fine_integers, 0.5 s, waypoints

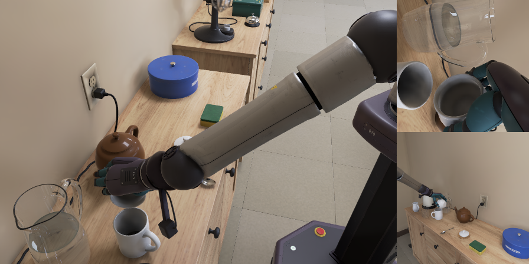R 699 -222 161, -22 -56 -80, 90 -42 5, 82, tips 16 -1 125, 20 98 127, 4 94 126, -12 93 122, -27 93 108. Camera 821 297 750, -39 -66 -64, -86 50 0
69946,-22228,16126,22635,14144,-7109,8221,1555,-105,12464,2048,9836,12650,361,9396,12583,-1213,9329,12187,-2750,9341,10767

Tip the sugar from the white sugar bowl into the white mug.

68276,-23459,16788,26619,13401,-2875,6752,1621,2902,12364,2058,8892,12836,384,8395,12511,-1215,9312,12188,-2776,9476,10689
